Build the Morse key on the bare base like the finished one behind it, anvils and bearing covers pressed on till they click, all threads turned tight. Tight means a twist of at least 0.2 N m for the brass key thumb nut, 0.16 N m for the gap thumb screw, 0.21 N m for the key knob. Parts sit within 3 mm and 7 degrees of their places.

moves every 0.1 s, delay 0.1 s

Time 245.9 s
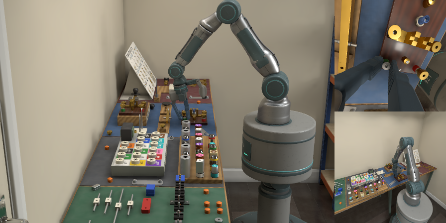C520 R524726835521598499598479495018e571589821

hold
R501499499500500500510
R501499499500500500508
hold
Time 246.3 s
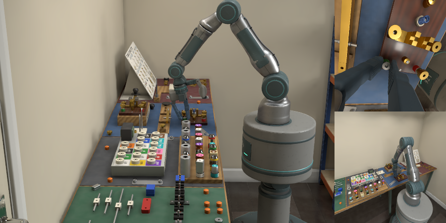C520 R524726835521598499598479495018e571589821

R501499500
hold
R502498500
R502496499
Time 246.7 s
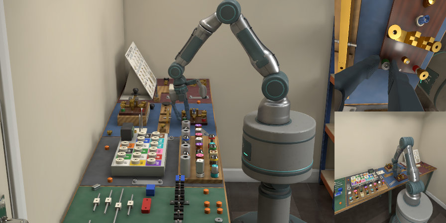C520 R524726835521598499598479495026e571589821

R501489498
R495483496
R480480490
R465479483499503500503
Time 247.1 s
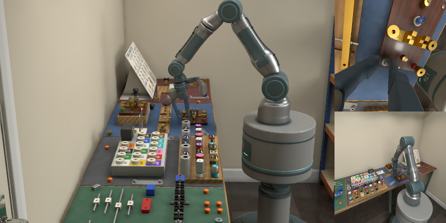C520 R524722834521598499598479495026e573588820

R454477476498514502503
R448473471496527505500
R446470467494538508500
R446468466494546510500
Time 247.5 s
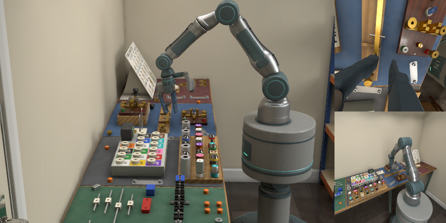C520 R502711824515598491594483470029e569590817

R446468467496550511500
R445468467497550512503
R445468469499550512500
R444468471501548512504
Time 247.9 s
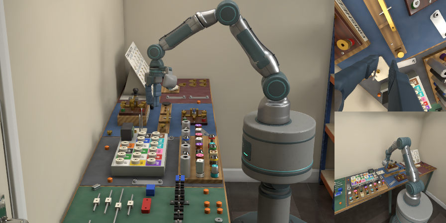C520 R479699810491598485554492416030e569590812

R442470473502541510500
R440474476502533508500
R438479481502522506500
R438486485501512504500
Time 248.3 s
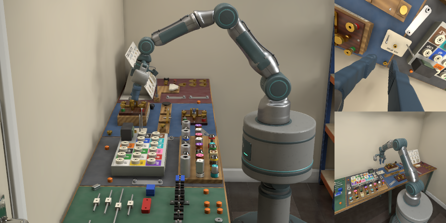C520 R457688801476597497506499400033e564594806

R440502488
R447521491
R465544494
R484558497
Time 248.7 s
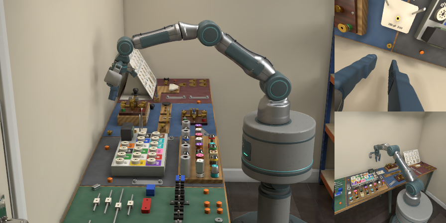C520 R432689796473596501495500400033e545614802

R496559499
R501552500
R501538501
R501523501
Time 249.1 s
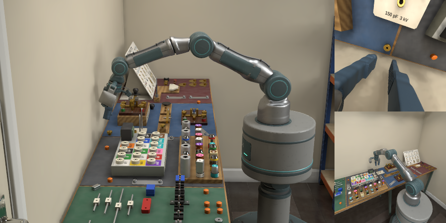C520 R428715795473596501496500400033e537625801

R501509501
R502502500
hold
hold
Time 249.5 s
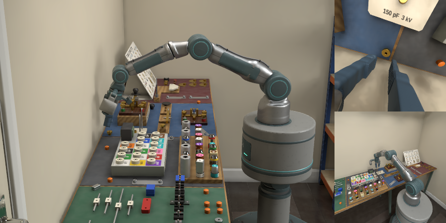C520 R428719795472596501496500400033e537626801

hold
hold
hold
R501498501
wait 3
R501506501
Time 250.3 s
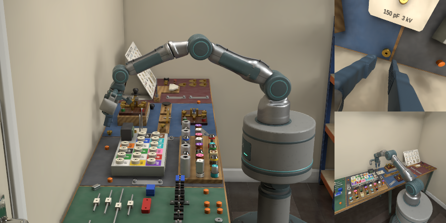C520 R428719796472596501496500400033e537626801

R500513502
R500520502
R500520500
R501517500
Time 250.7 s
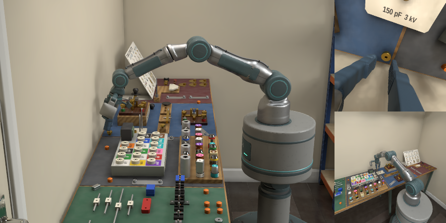C520 R428727796472596501496500400033e535629801

R501513500500500500496
R502506502
R501501503
R501498502
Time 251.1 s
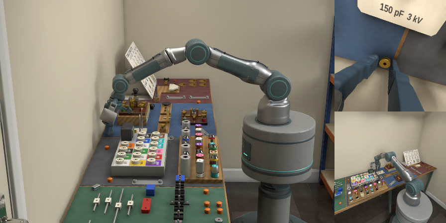C520 R428731797473596501496500400029e534631801

hold
R501498500500500500488
hold
hold
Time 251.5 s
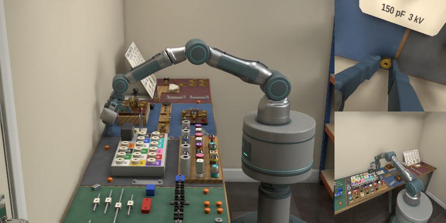C520 R428731797473596501496500400024e534631802

hold
R502499500501500500492
hold
hold
R501498500
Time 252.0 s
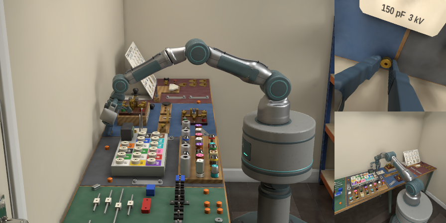C520 R428731797473596502496501400023e534631801

hold
R501497500
R503491503
R505482508500498501500
R512472519499495500500
R520466530499492500500
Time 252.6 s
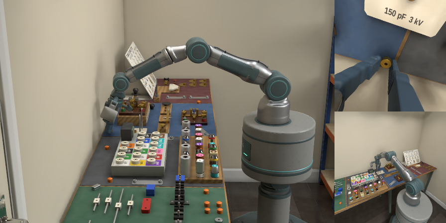C520 R429727798472596501497501400023e536628802

R529462537500490500500
R537462538501490500500
R548467532500492499500
R557474524500493499500
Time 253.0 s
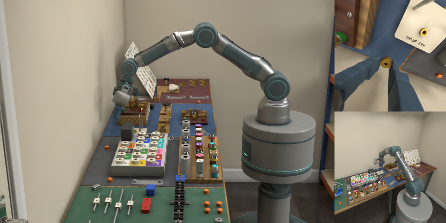C520 R442711814471596497512500401023e550606812

R563480517501495499500
R565483514501496499500
R566485513500496498500
R567485513500496498500
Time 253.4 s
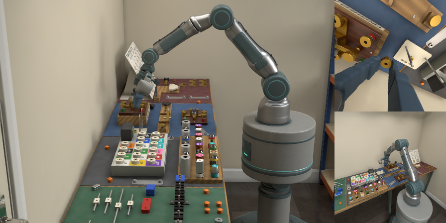C520 R465704820471596495518501402023e565593814

R566485513500496499500
R566485513500496499500
R566486513500496499500
R566491512500496498500
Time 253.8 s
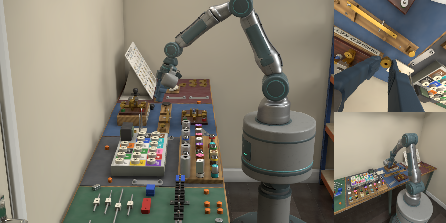C520 R492698826472596493524500403023e587580815

R560508511500496498500
R550528509501497499500
R530543506
R513547503
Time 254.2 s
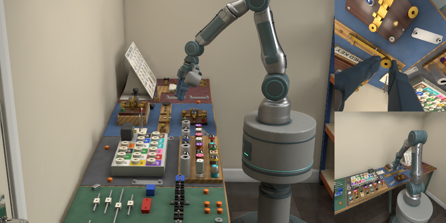C520 R517701830473596492530500404023e603575815

R503538501500500499500
R502524500
R502509499
R502502499
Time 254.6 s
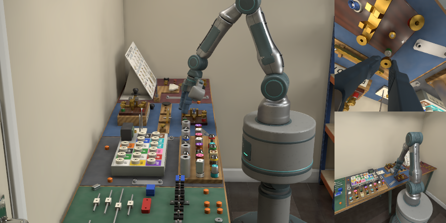C520 R520717831474596492530500405023e592579819

hold
hold
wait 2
R500500500
R500502500500499500500
